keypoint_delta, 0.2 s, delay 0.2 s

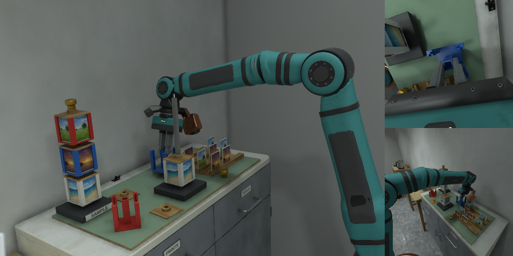R -125 418 1275, -16 96 -21, -78 0 62, 19. Camera 520, -1 26 97, 100 6 0

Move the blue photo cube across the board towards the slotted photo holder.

R510502508488501512516501487
